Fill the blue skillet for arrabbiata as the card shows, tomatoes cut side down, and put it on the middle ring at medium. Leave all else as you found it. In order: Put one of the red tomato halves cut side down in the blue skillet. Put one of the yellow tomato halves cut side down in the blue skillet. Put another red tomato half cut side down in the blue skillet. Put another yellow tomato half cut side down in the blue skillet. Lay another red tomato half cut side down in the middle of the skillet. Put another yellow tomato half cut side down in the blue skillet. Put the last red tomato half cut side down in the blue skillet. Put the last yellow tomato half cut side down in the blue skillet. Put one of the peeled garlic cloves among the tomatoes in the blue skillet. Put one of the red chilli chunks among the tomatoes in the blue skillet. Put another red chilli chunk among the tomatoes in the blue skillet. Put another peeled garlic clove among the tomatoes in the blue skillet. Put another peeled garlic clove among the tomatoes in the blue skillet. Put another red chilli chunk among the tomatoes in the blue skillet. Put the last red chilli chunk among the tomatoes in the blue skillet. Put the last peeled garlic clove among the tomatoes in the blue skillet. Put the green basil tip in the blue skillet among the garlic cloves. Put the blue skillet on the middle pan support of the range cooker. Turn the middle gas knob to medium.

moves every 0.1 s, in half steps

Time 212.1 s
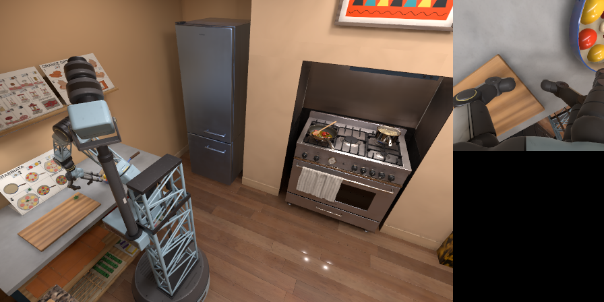C535 R229805566513599507589485543046t500464658i530625656m500533660r470624657e290654520

R446504413495522507500
R451506424495520505500
R465508443498516504500
R480508467498508504500
R493504487
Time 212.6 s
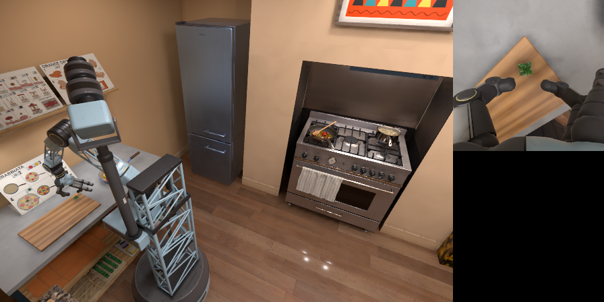C535 R219807550510599503594490531046t500464658i530625656m500533660r470624657e286656512

hold
R500500500
R500500500500502500500
hold
R500500500500500500500
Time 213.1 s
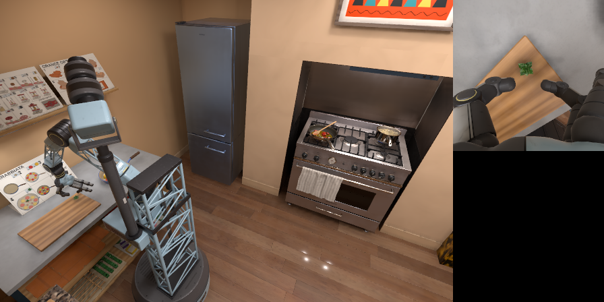C535 R219807550510599503595490530046t500464658i530625656m500533660r470624657e286656513

hold
hold
R499514506
R497532512
R497548512
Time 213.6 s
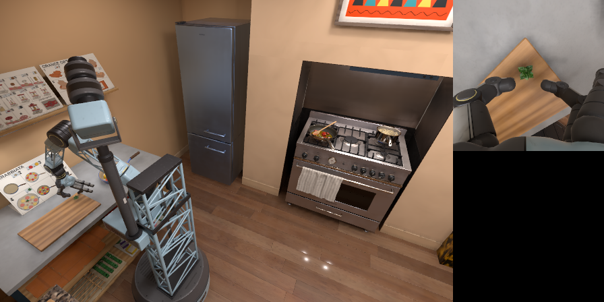C535 R218811552510599503595490531046t500464658i530625656m500533660r470624657e284658513

R497554508
R500542502
R500526502
R502510500
hold
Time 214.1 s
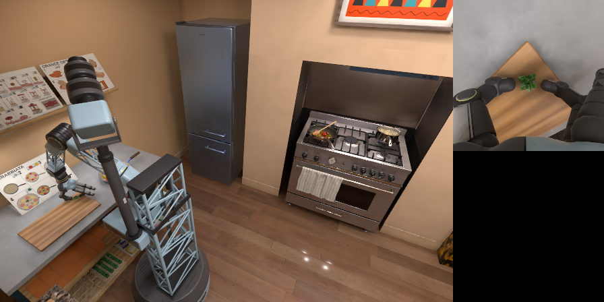C535 R218819552510600503595490531046t500464658i530625656m500533660r470624657e280663515

hold
Rm500498500
Rt500504500m500495500
Rm500495500
Rm500495500
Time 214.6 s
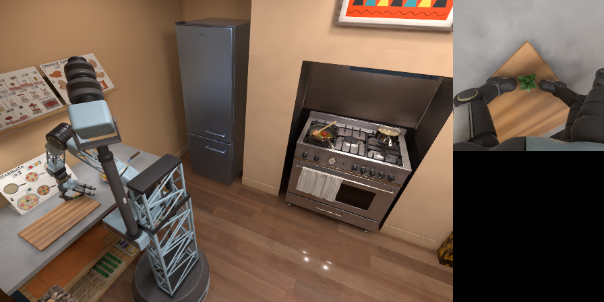C535 R218819552509600503595490531039t500467657i530625656m500529660r470624657e280663515

Rt500505501m500495500
Rt500505501m500495500
Rm500495500
Rt500499500m500499500
Rt500500499i500496504m500497498r500498502
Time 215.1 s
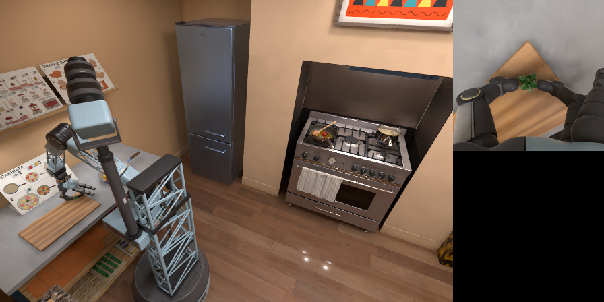C535 R218819552509600503595490531032t500470658i530625656m500525661r470624657e280663515

Ri500493506r500496504
Rt500502499i500493506m500496498r500495505
Ri500495504m500497499r500495504
Ri500495504r500496503
Ri500495504
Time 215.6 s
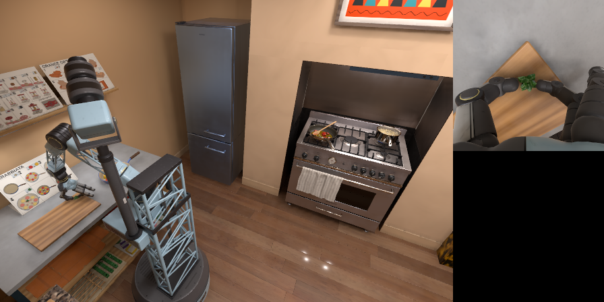C535 R218819552510600503595490531031t500470657i530616664m500524659r470615666e280663515

hold
hold
hold
R500498500
hold
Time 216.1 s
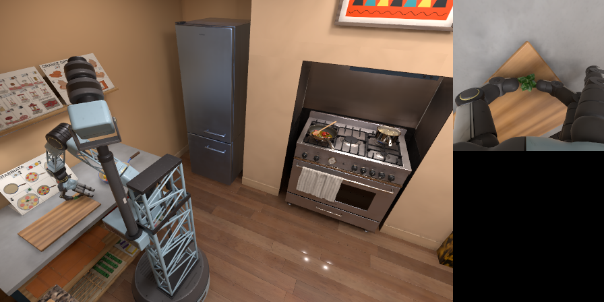C535 R218819552510600503595490531030t500470657i530613666m500524659r470613667e280663515

R500496500
R500492502t500502500r500504497
R503486506m500498500
R517478524500502500500m500498500
R532472548500506498500t500502500
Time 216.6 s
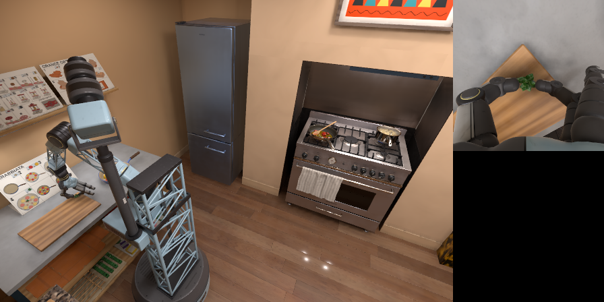C535 R221815556510599503595490530028t500471658i530613666m500523660r470615665e282661515

R547472574500508498500m500497499
R556474589500510496500e527482546
R565478598500510496500t500502499
R566482601500510496500
R566486601500510496500
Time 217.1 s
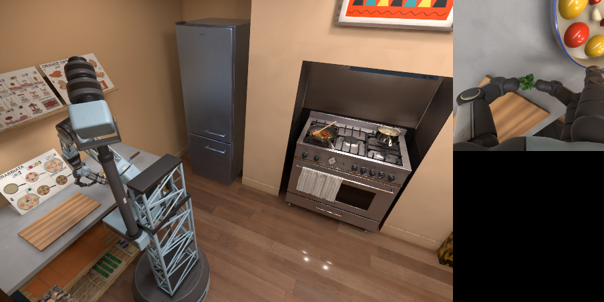C535 R236809580513599502597487522028t500472658i530613666m500523660r470615665e288657526

R564488600502510496500
R564488602502510496500
R564488600500510496500
R564492600500512496500
R566494601503512494500e516508554
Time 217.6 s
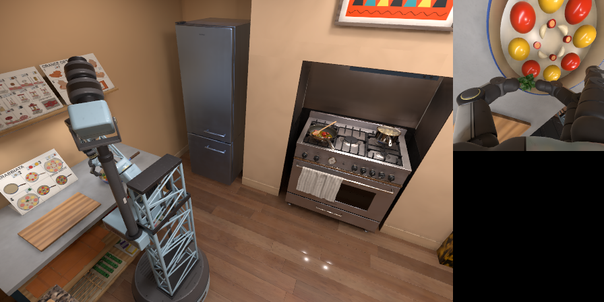C535 R253807606516599501598484512028t500472658i530613666m500523660r470615665e293657539

R561496594502510496500e514510552
R552496583500508496500e511512546
R539502559e504512533
R524504535502504498500
R510502515
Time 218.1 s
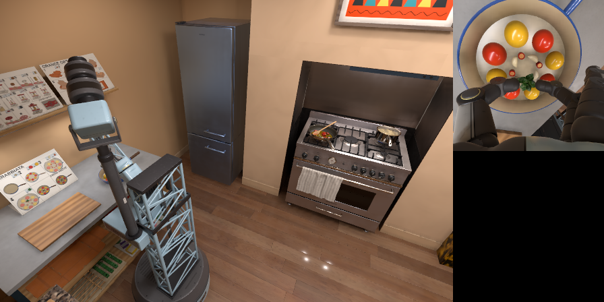C535 R264807623518598501598482506028t500472658i530613666m500523660r470615665e295660549

R502500504
hold
hold
hold
R500514500i500500499m500498500
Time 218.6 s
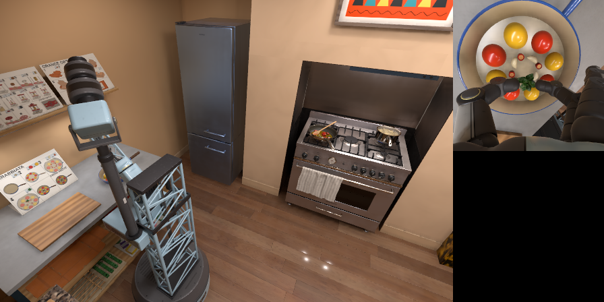C535 R264807623519598502598481506028t500472658i530613666m500523660r470615665e295660549

R500532502i500501499r500502498
R500548502i500501499r500503497
R502552502r500504497
R502540500i500502499
R500524500t500501500i500501499m500499500r500504497
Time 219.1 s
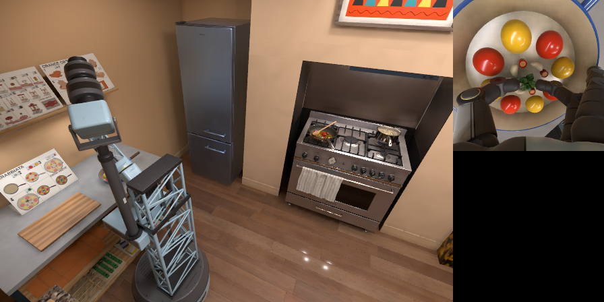C535 R264818623519598501598481506028t500472658i530615665m500523660r470616664e291666553

Rr500499501
Rt500499500m500501500r500496503
Ri500499501
Rt500498500i500499501m500501500
Rt500498500m500502500
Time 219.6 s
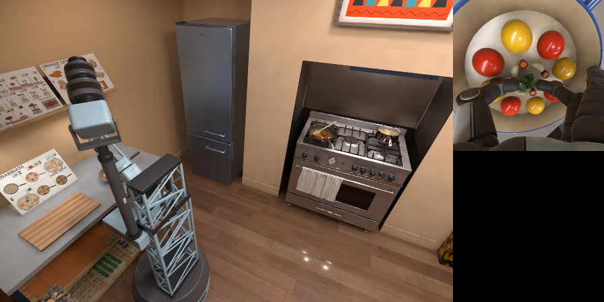C535 R264819623519598502598481506029t500471658i530615665m500524661r470615666e290666553

Rt500497500
Rr500496503
Rt500497500
Rr500498501
Rt500499500r500498502
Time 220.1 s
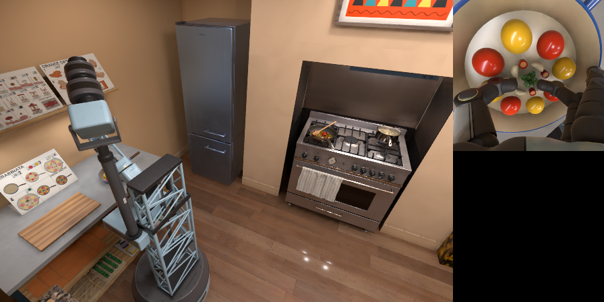C535 R264818623519598502598481506034t500468657i530614665m500525661r470614666e290666553

hold
Rt500501500
Rr500497502
Rr500498501
R500500500500498500500t500501501r500496503
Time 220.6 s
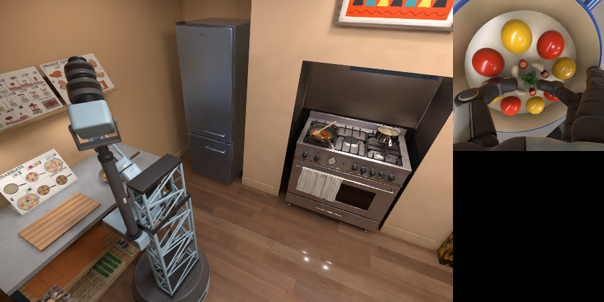C535 R264818623519598501598481506034t500468657i530614665m500525661r470614666e290666553

R501490506500488502500t500502501r500497502
R504480519500472502500t500502500
R512468536504446502500i500503498m500501500r500504497
R516462548506422503500t500501500i500506495m500501499r500509493
R518462555509410507500t500501500i500508494r500511492
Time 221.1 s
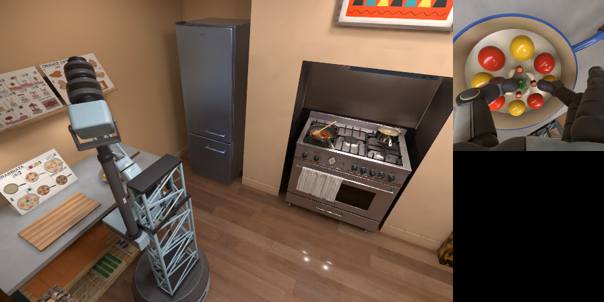C535 R266812632514598512586482548032t500470658i530618663m500526660r470617664e297661555

R520468555511410509500i500507494r500508493e583454532
R517476544511422511500r500505495
R514482534508438513500r500503497
R511486527508448513500i500502499
R511488526507452513500e565482530
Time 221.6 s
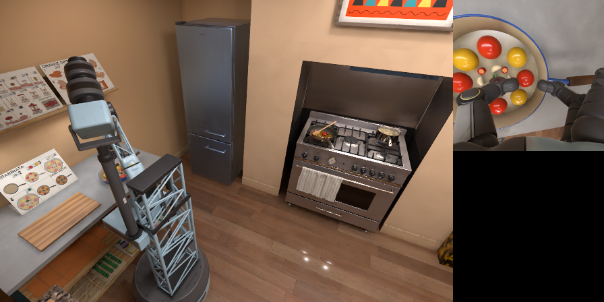C535 R269806642493597523543482588032t500471658i530625657m500526660r470620661e317652563

R512490520505460513500e561486531
R510492517503466512500r500505496e564492536
R508494515503468512500e568496540
R508492517500468514500e573500543
R508492517500468514500r500501499e575502545
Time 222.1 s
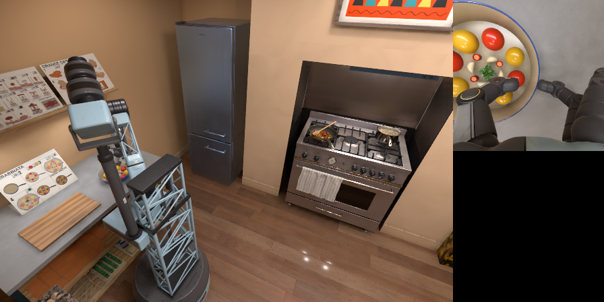C535 R271804646477595521518482597032t500471658i530624658m500526660r470625657e333650572

R510494515501470512500
R508494513501472512500
R507494513498472514500e581516548
R508494515496472514500e577520548
R507496513496472514500e573524545
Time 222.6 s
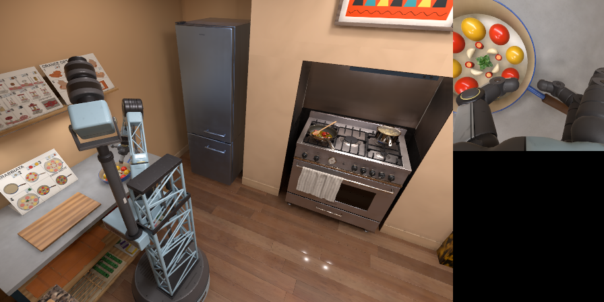C535 R273802650462591513491483598032t500471658i530624658m500526660r470625657e352653583

R508496513498470516500e573528545
R510496515496464518500e578538552
R514492520491456521500e580548556
R513492522489452523500e573558559
R513492522487450527500e570574567
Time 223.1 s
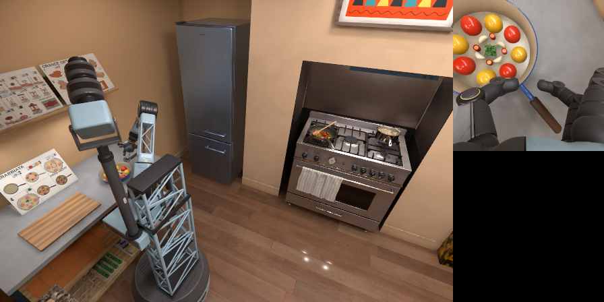C535 R275800654446584491458483589032t500471658i530623658m500526660r470625657e370663596

R515494522483446528500
R517496522481444528500
R517498522477446525500
R516500518475448523500
R514504516475452521500
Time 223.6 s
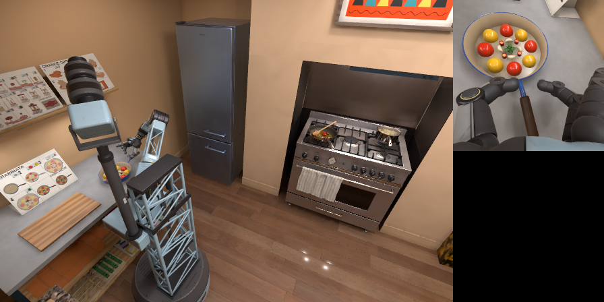C535 R280798659443565450425483563032t500471658i530623658m500526660r470625657e380689614

R513508512478460515500
R507508507483470510500
R504506502489484505500
hold
hold
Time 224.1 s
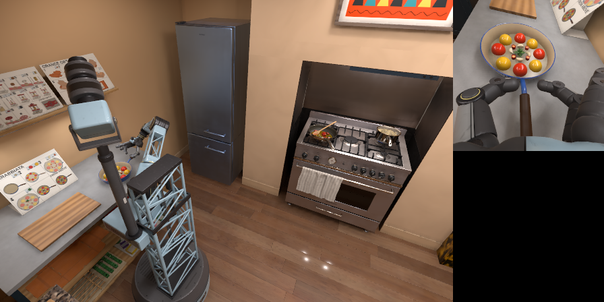C535 R282799660449556435416483551032t500471658i530623658m500526660r470625657e376706621

hold
hold
hold
R498514498
R498532500
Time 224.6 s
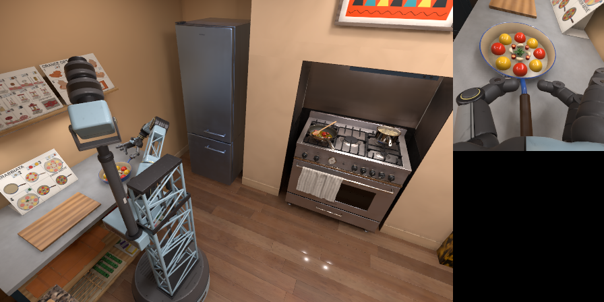C535 R282801660449556435416483551032t500471658i530623658m500526660r470625657e376706622

R498550500
R498558500
R500558498
R500550498
R500536500
